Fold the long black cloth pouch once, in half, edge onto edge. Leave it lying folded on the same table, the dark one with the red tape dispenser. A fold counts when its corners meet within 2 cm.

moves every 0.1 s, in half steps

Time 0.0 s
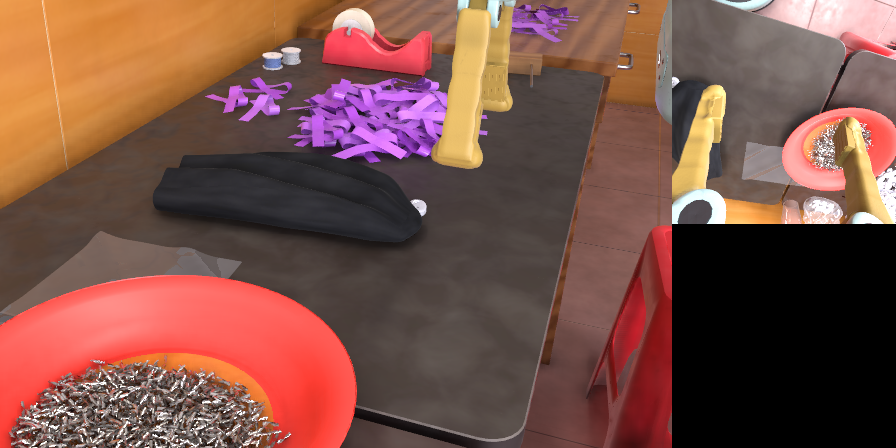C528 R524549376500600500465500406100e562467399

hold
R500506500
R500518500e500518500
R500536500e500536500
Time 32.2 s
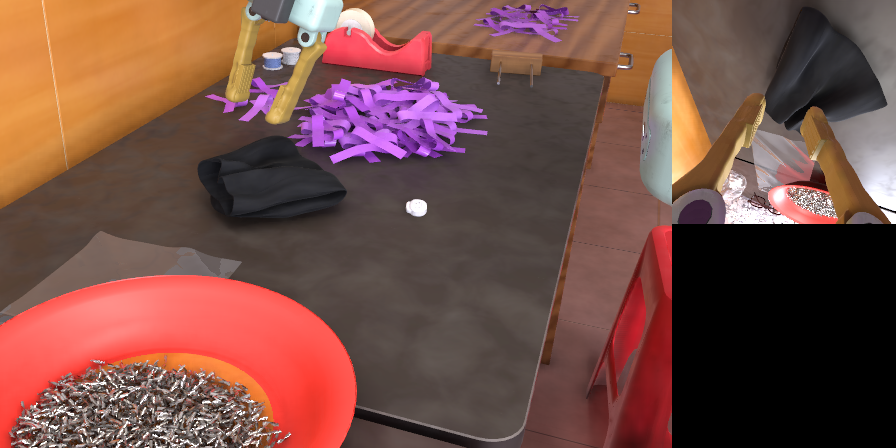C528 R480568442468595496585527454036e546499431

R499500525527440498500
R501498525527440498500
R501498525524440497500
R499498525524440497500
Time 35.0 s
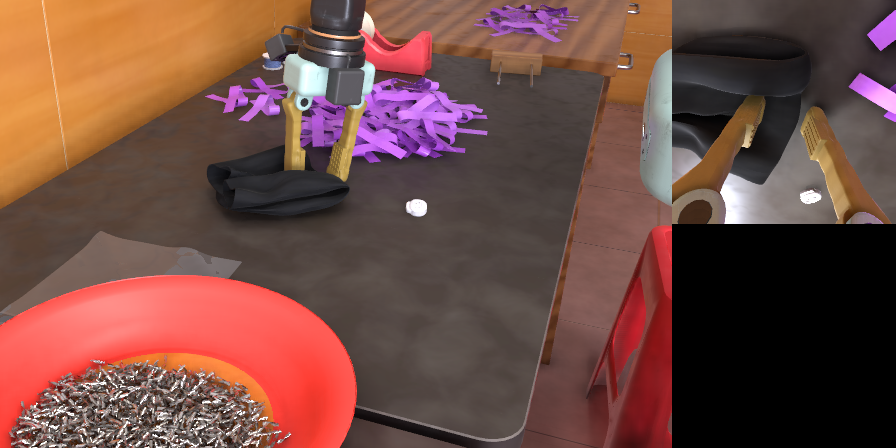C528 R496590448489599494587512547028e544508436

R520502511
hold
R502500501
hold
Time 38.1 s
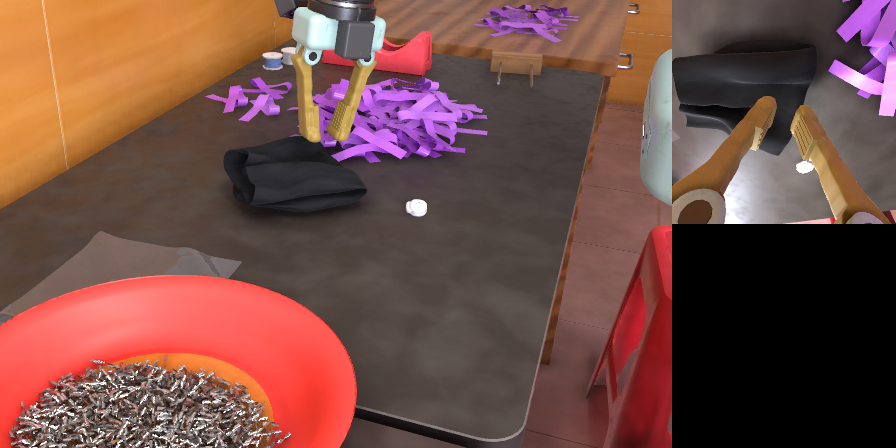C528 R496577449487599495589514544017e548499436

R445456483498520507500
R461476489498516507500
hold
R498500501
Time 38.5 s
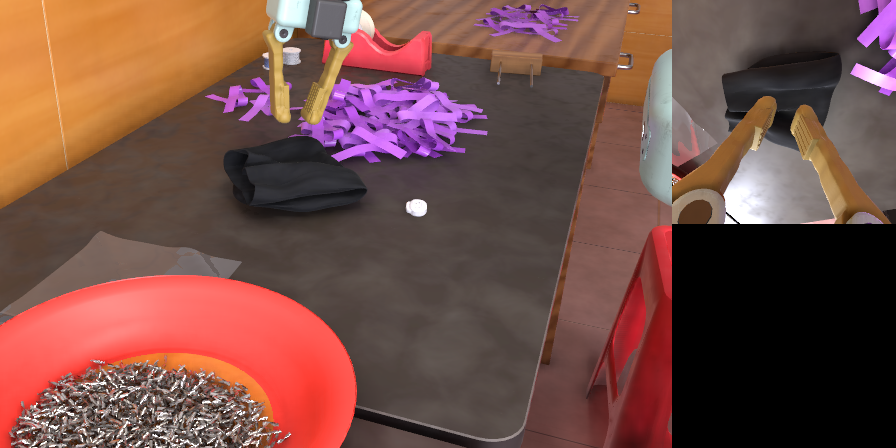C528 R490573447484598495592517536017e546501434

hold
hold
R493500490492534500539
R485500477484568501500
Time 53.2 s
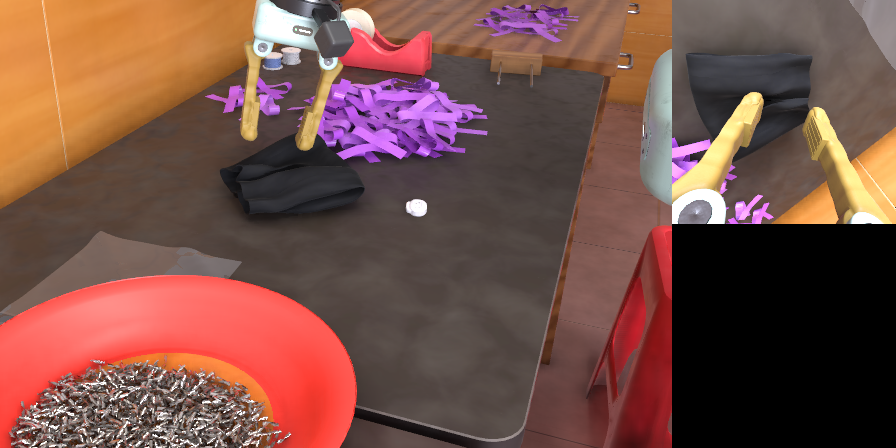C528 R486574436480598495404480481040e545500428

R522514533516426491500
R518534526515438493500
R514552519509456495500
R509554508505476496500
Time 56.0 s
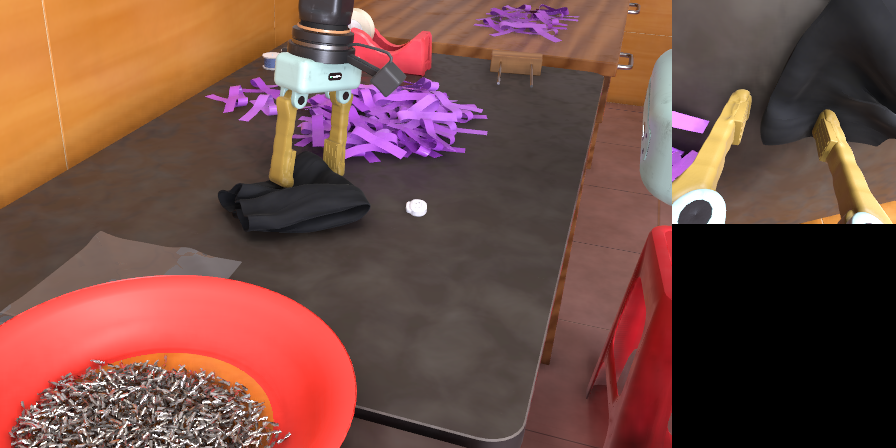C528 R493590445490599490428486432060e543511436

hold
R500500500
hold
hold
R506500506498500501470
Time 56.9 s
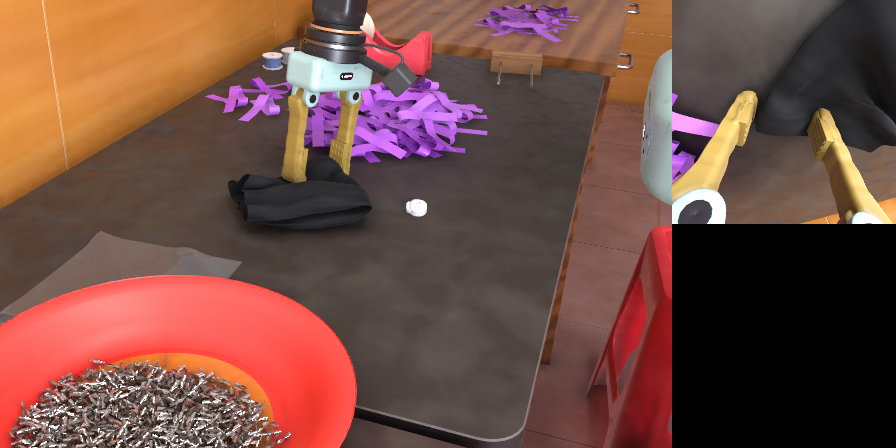C528 R496590448488598488429483432038e545509438

hold
hold
hold
hold
hold
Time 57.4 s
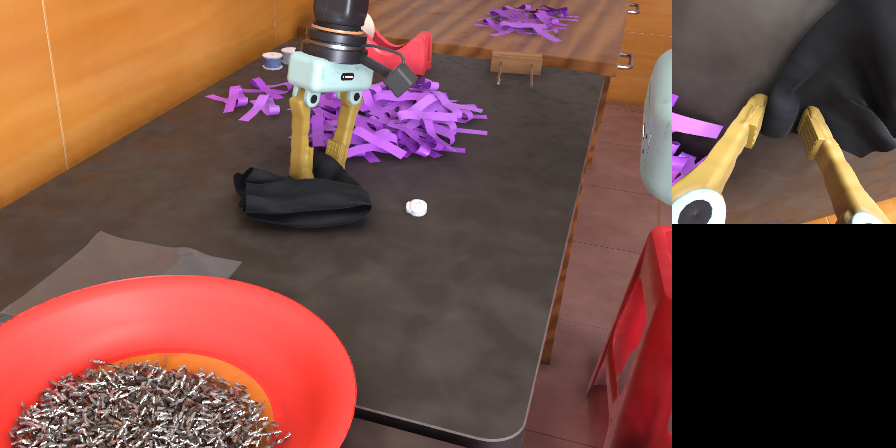C528 R495590448488598488429483432030e545508438

hold
R504500505499500502490
R509500508499500502490
R508498506499500502490
hold
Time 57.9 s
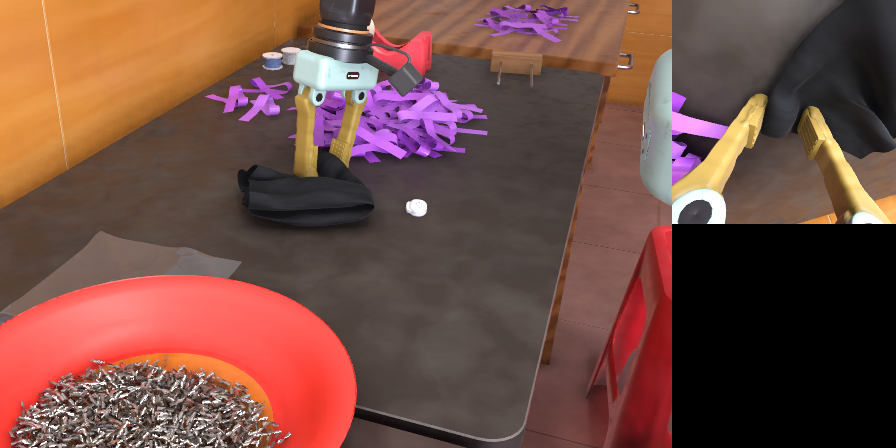C528 R497590449486598487429481432029e546507439

hold
R500500500499500498493
hold
hold
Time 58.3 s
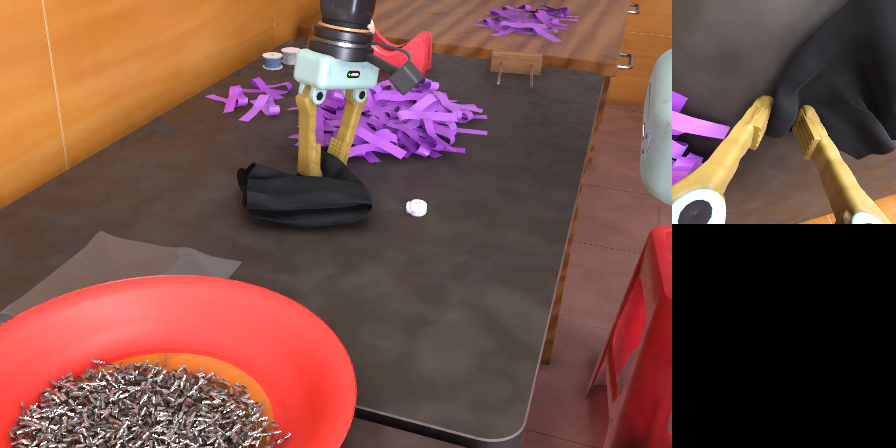C528 R497590449486598487429481432020e546507439

R500502500500500500504
hold
hold
hold
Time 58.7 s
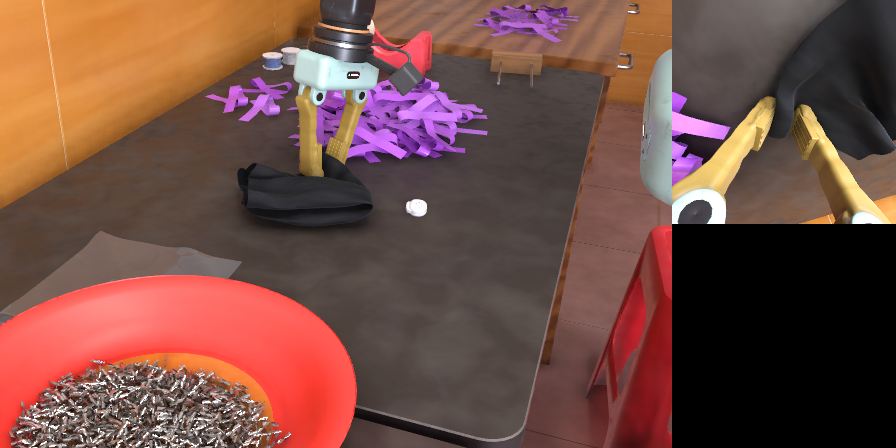C528 R497590449486598487429481432014e546507439

hold
R503500503500500500493
R504500505500500500493
R504500505500500500493
R502500501500500500494
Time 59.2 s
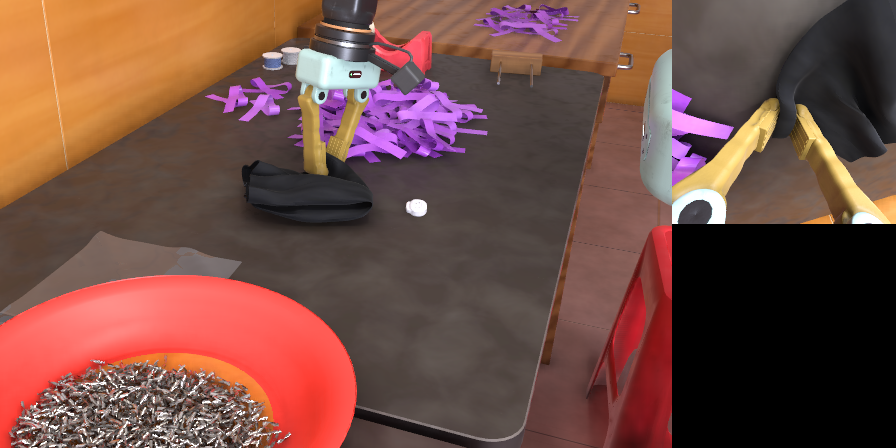C528 R497590449486598487429481432007e546507439

hold
hold
hold
hold
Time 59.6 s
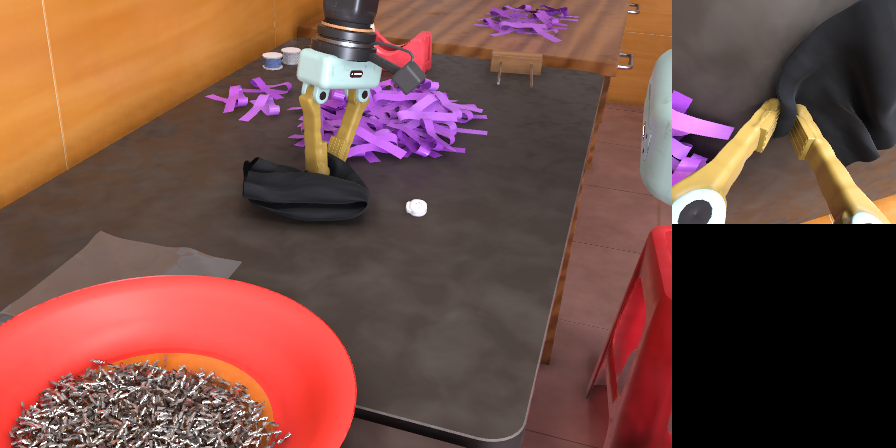C528 R497590449486598487429481432005e546507439

hold
hold
R499502502500500500490
R499500502500500500516
R500500500
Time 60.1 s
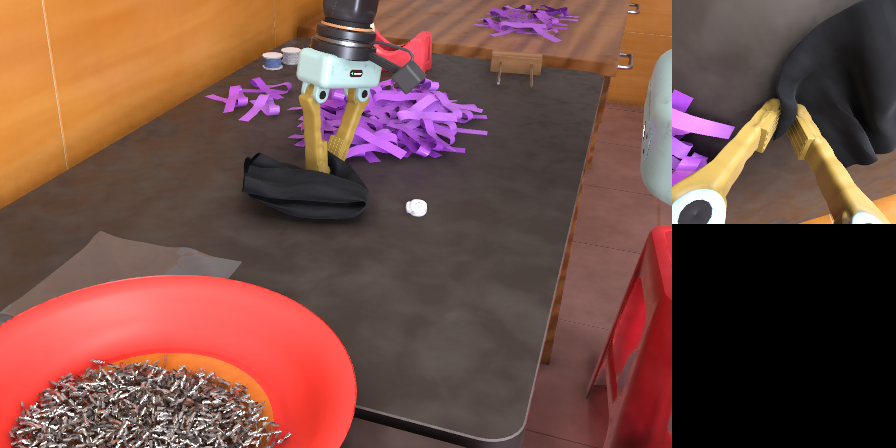C528 R497589450486598486429481432004e546507440

R500500500
R500498500
R500494500
R500486500
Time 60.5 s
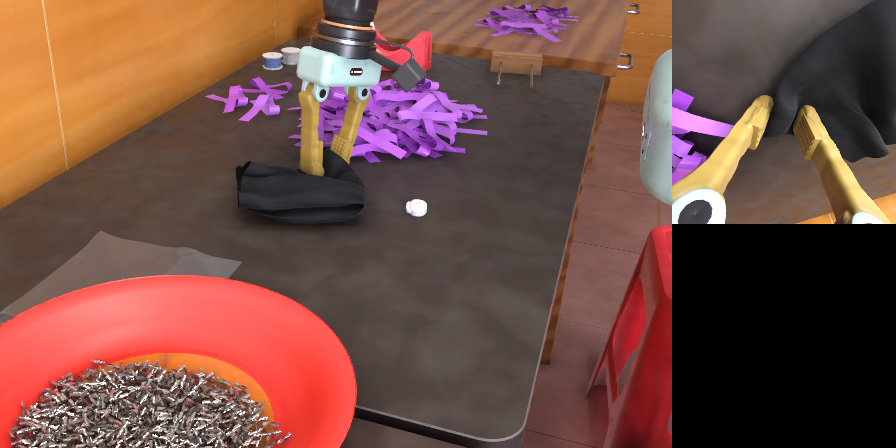C528 R497589449486598487429481432021e546506439

R500474500
R500458500
R497448497502496501500
R491444492504488505500
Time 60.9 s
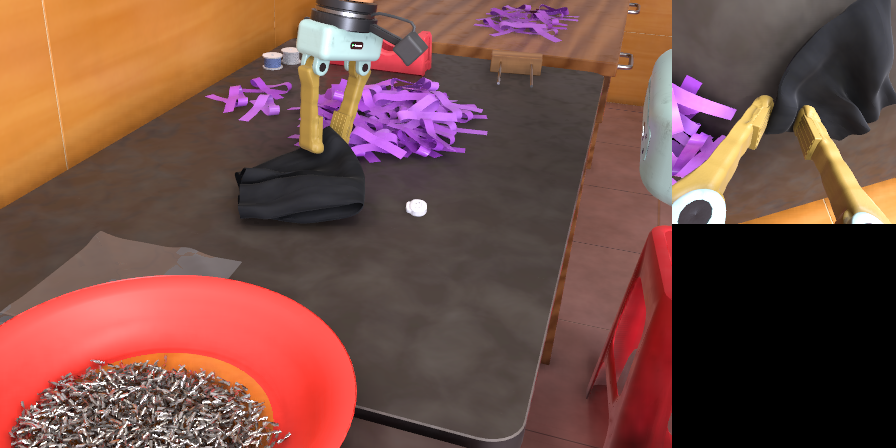C528 R497581449486598487430481432021e548501438

R486452488506478506500
R482466482509472508500
R483482484509476508500
R491494492504486505500
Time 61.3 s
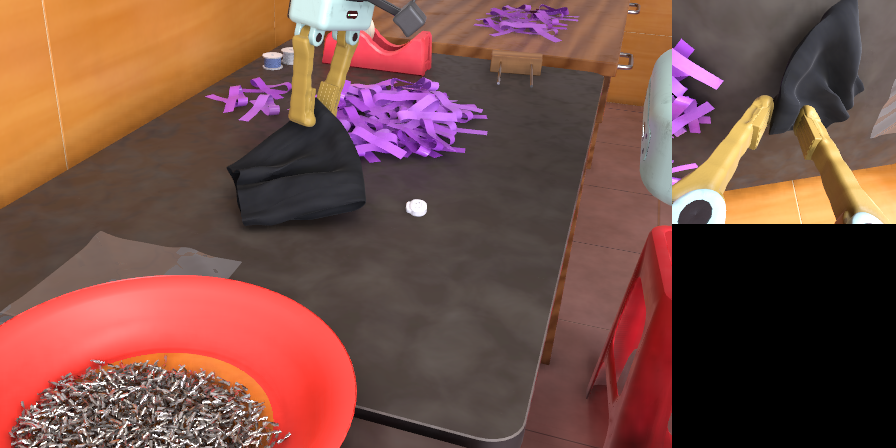C528 R494573446482598490443482420021e549497435

hold
R501500502
hold
R500510500
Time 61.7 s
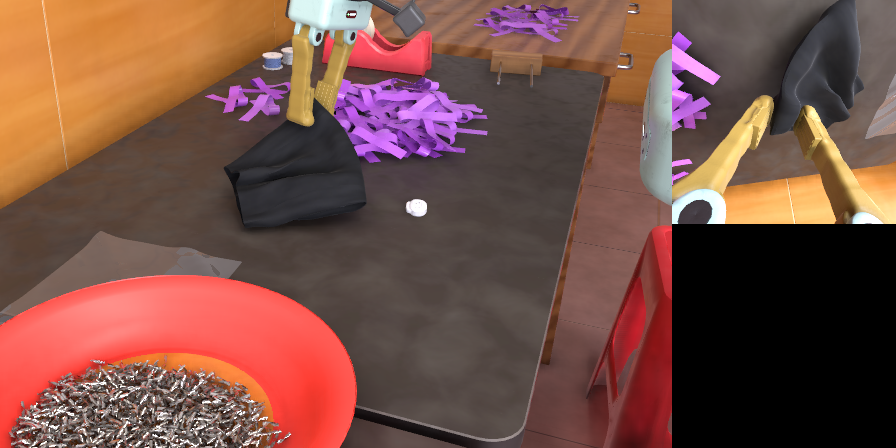C528 R493573446482598490445481418021e549497435

R501526502
R502538501501500498500
R502542501
R502542501
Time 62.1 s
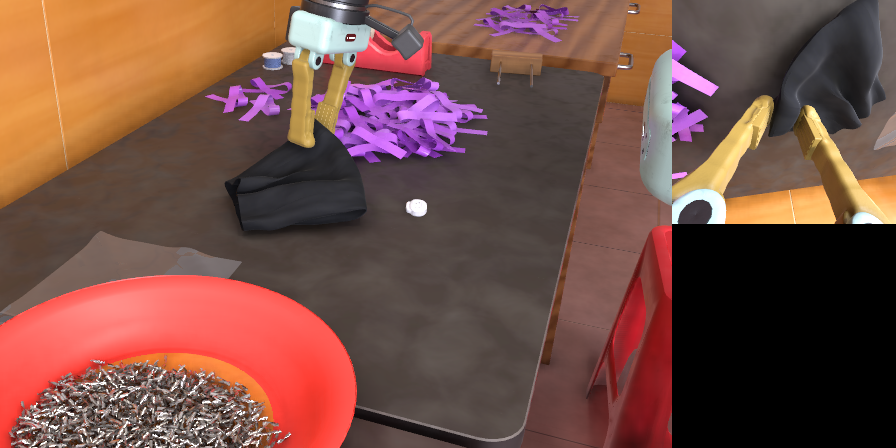C528 R494580446483598490445483418021e547500436

R502540501
R501530502
R501516502502500499500
hold
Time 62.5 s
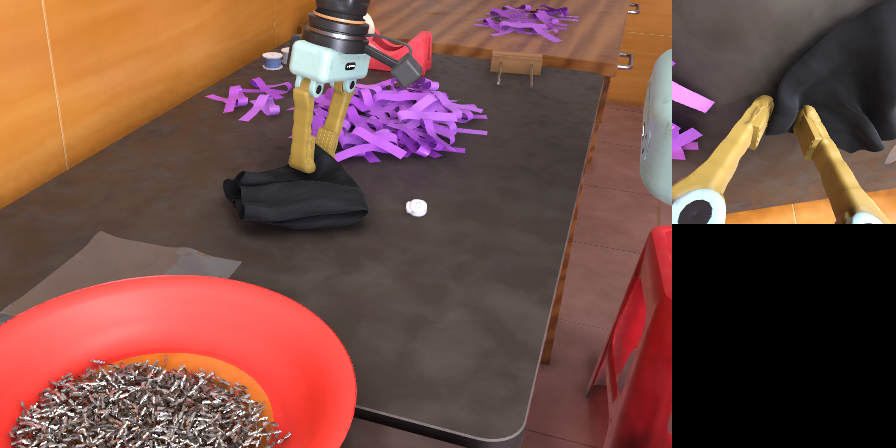C528 R494586447483598491445483418021e546504436

hold
hold
R500498500500500500530
R500494500
R500490500
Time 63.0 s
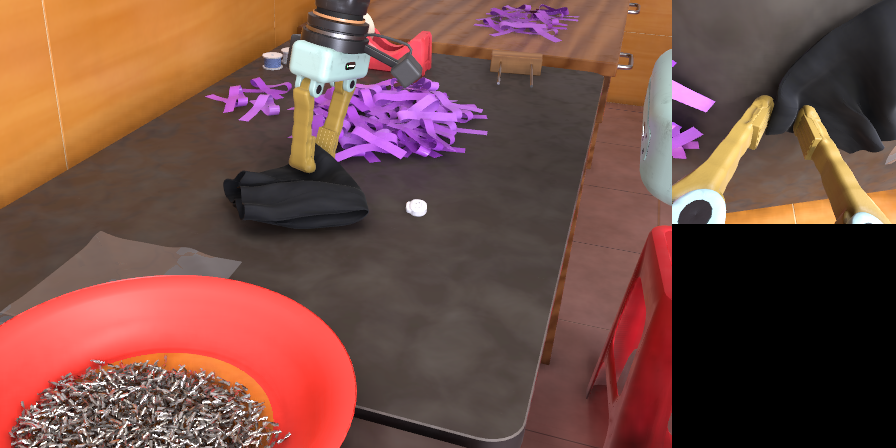C528 R494586447483598491445483418021e546504436

R500482500
R500464500
R499450498
R494448495501490502500
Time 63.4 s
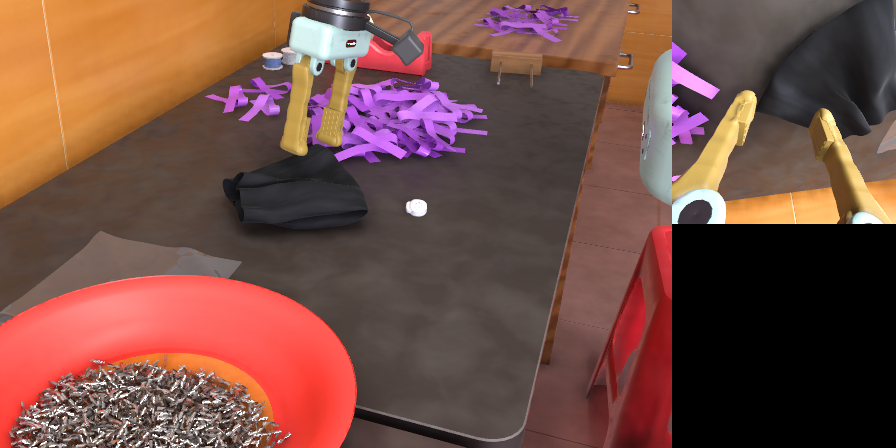C528 R494579446483598491445483418051e548500436

R489456491504478505500
R483472486506470506500
R481486485506468506500
R481494485506466506500
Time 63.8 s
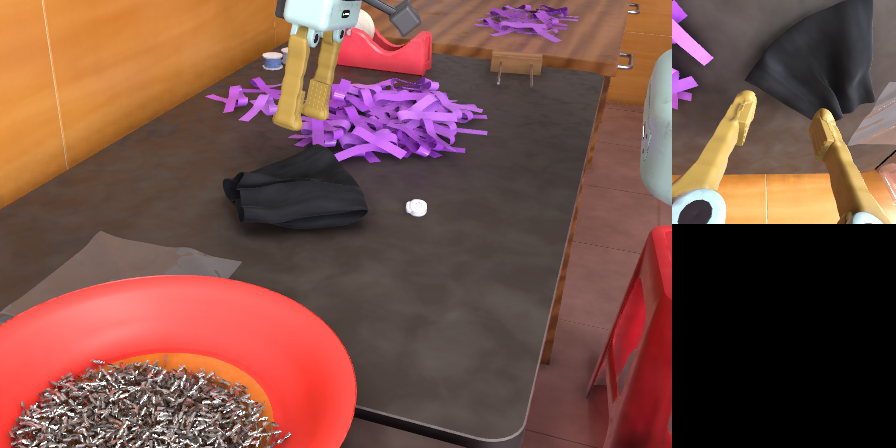C528 R491572444481598492463485408051e548498434

R483496486509466508500
R483496486509468508500
R483496486509470508500
R489500491504480505500
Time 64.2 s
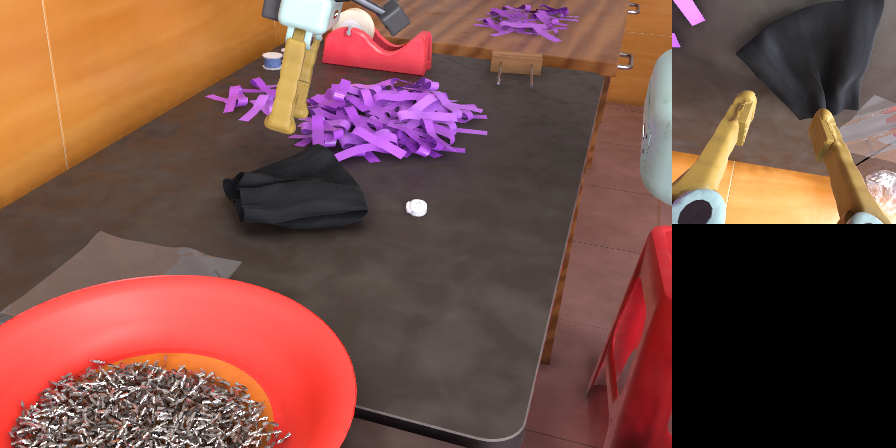C528 R487571441478597493487490401051e547498432

R495500497
hold
hold
R489500476504482505504
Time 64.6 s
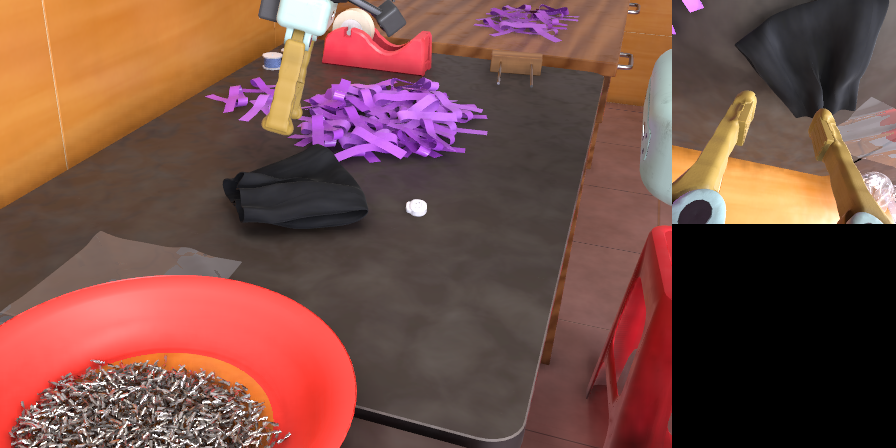C528 R487571441477597492490490401051e547499432

R477502453508462512500
R474508441508454514500
R474512443508456514500
R475528451506462513500
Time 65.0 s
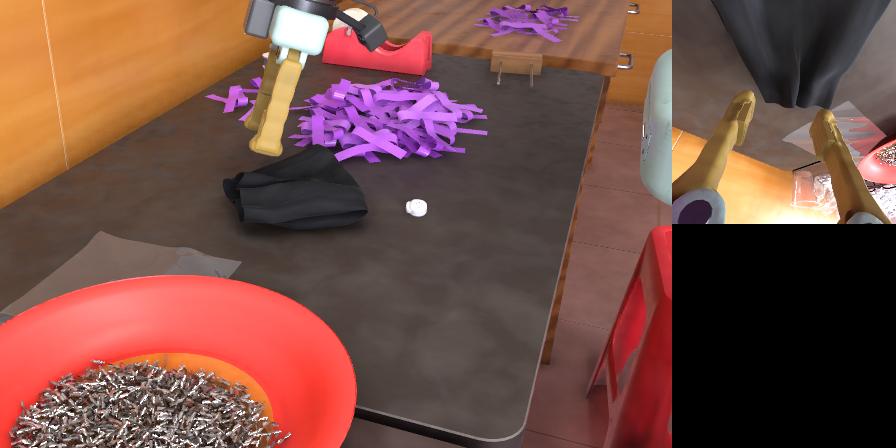C528 R481573429471595490520496402055e546499427

R478542463505472511500
R488552481502486506500
R496552493
R498544501
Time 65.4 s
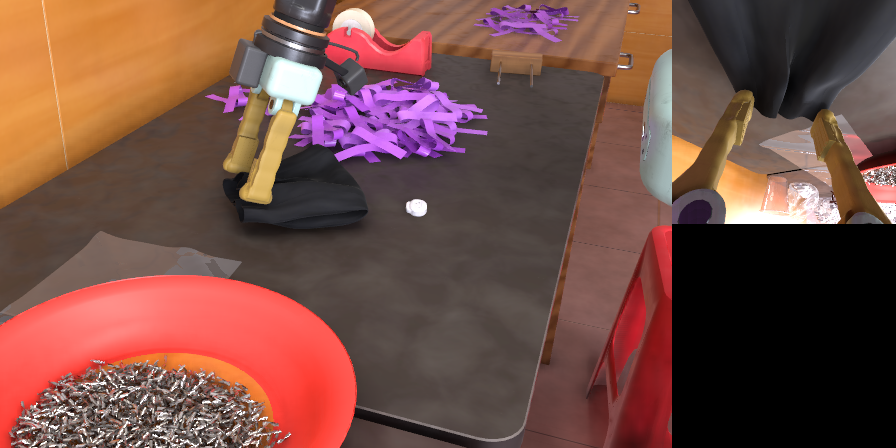C528 R478583424468594489533500406055e543505425

R498534501501500502500
R498530501
R500530500
R500518500
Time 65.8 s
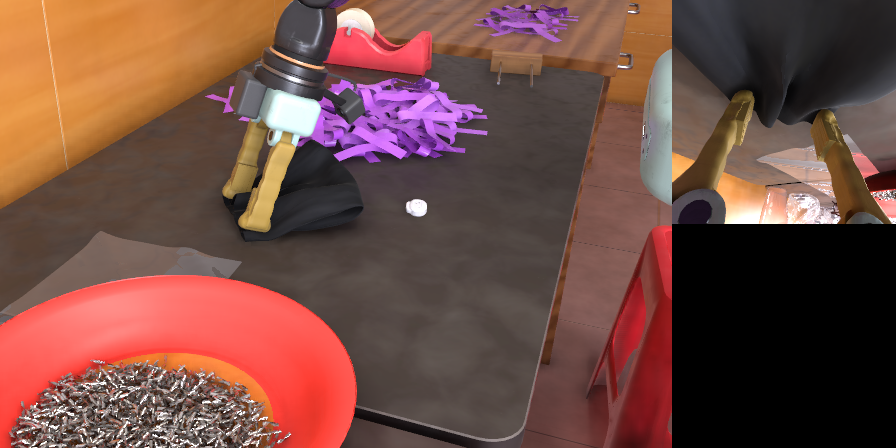C528 R478590424467594489533500406055e541510425

hold
R500510500
hold
hold
R500510500498500499490
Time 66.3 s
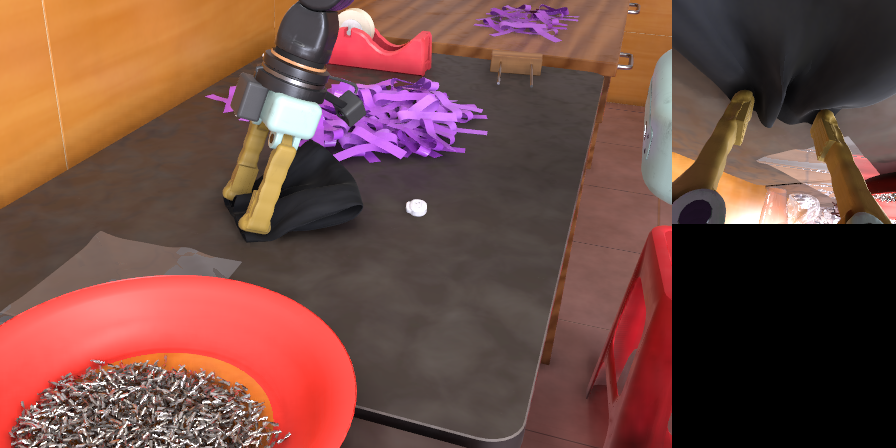C528 R478590424467594489533501406055e541509425

R500510500498500499490
R500510500499500496490
R500510500499500496490
R501510498498500499490
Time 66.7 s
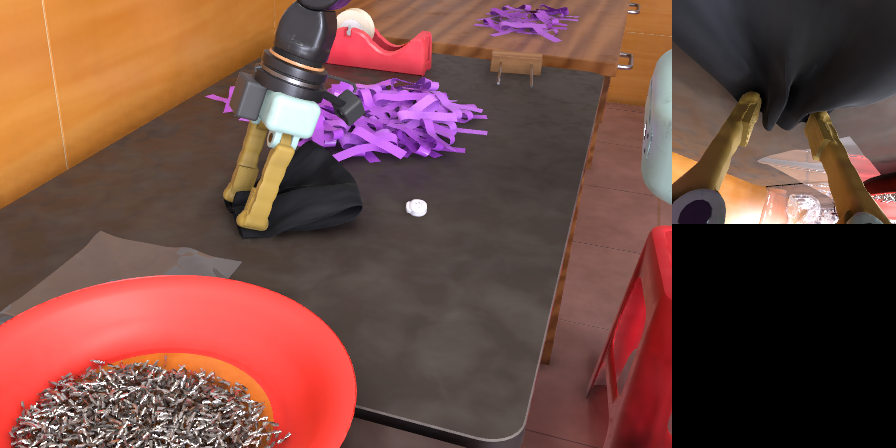C528 R478590425467594489534501406043e541510425

R501510498498500499490
R501510498499500498490
R502510499499500498490
R502508499498500499490
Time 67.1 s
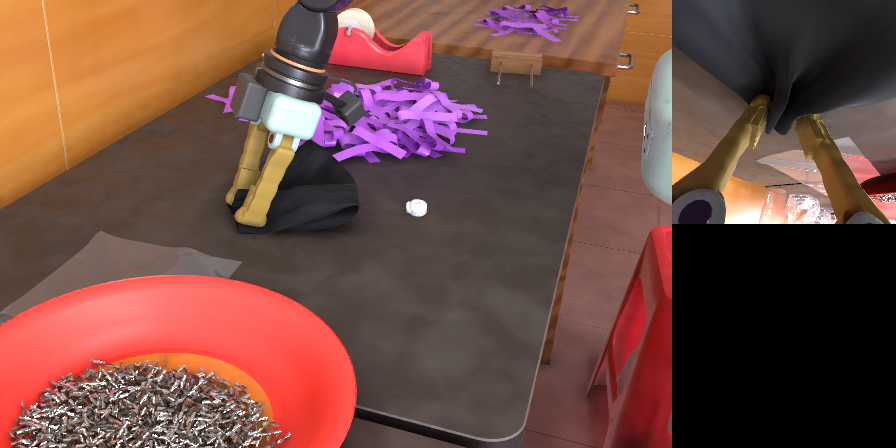C528 R478590425467594489534501406024e541510425

R502508499497500497490
R500508500499500498491
R499508498499500498492
R501506498499500498495
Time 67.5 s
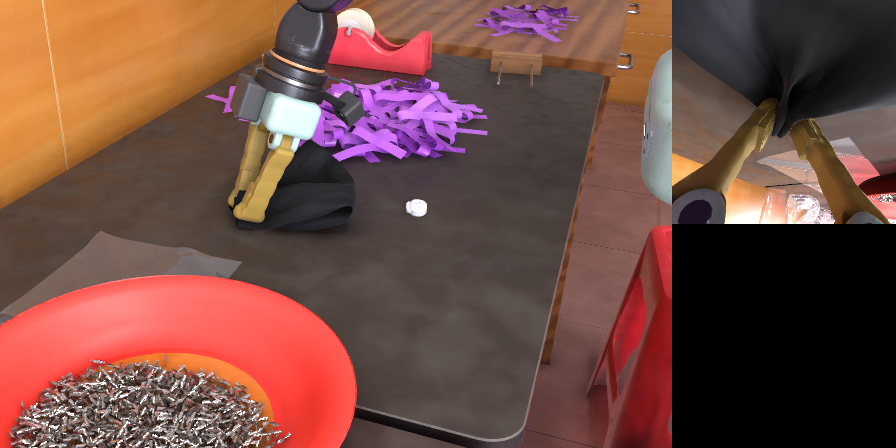C528 R478590424467594489534501406009e541510425

R502508499499502498495
hold
hold
R500508500
R500506500499498498540
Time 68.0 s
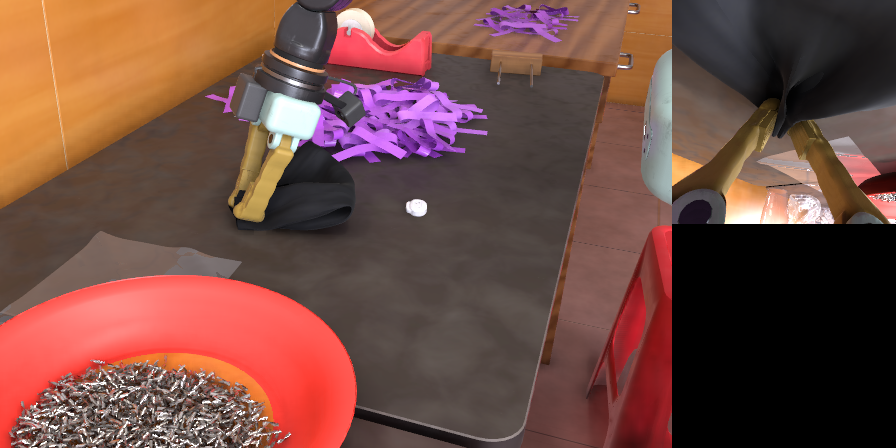C528 R478590424467594489533500406007e541510425

R500506500499498498540
R500504500500500500540
R502504499500502500540
R500500500500500500536
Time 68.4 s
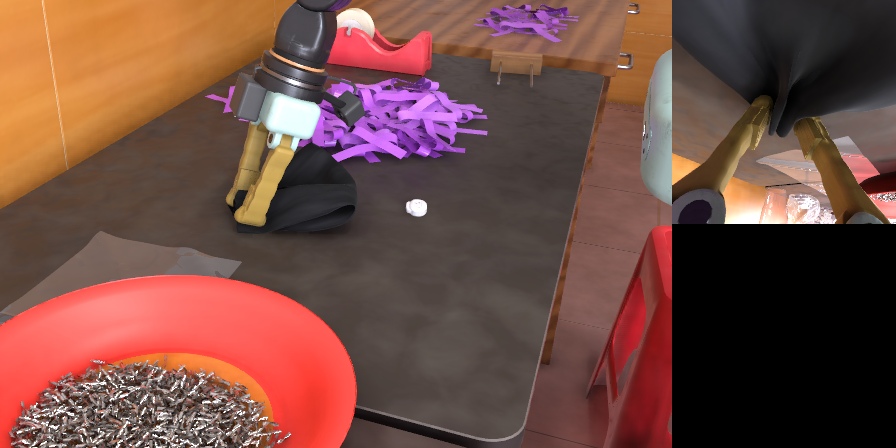C528 R478590424467594489533500406033e541510425

R501494502
R499484502
R500464500
R499448496498506501500
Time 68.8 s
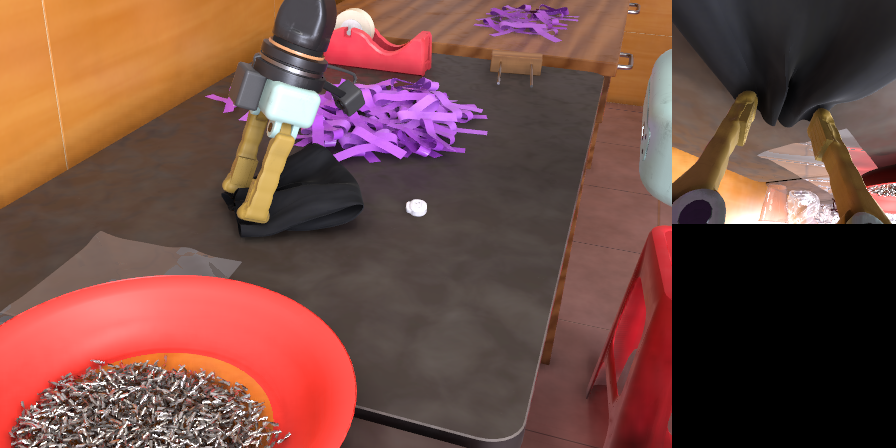C528 R478586424468594489534500406049e542507425

R495434489494516502500
R487432479490534501500
R479444465480562502500
R472462456472584504500
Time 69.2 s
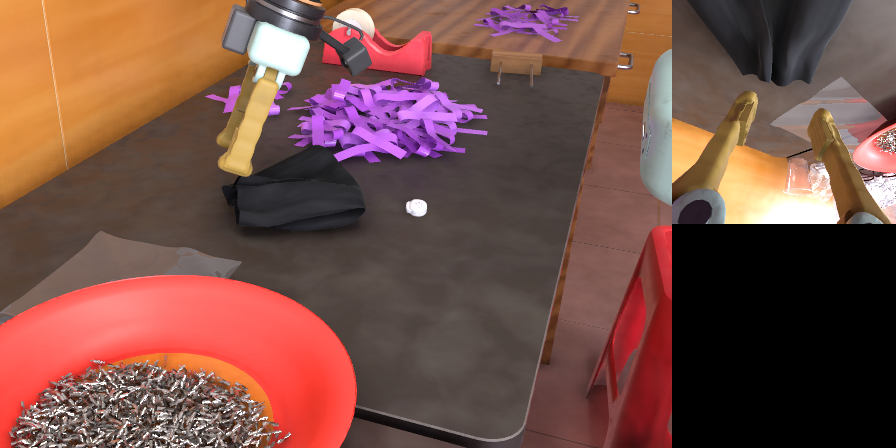C528 R475572420463593490508493401049e544500422

R474482456466592504500
R475496459462594505500
R476502463460594506500
R479500465460594506500
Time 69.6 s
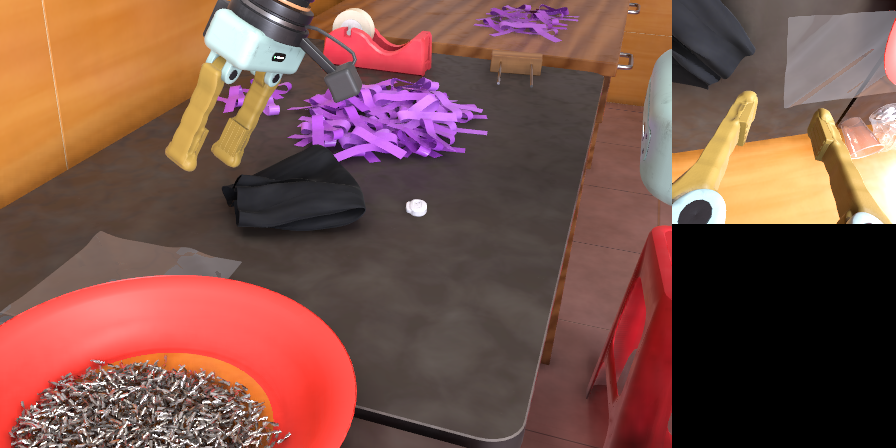C528 R470570411455589495445468423049e544500416

R479500467458594506500
R482502470456592507500
R484504474452590508500
R487504477450590509500
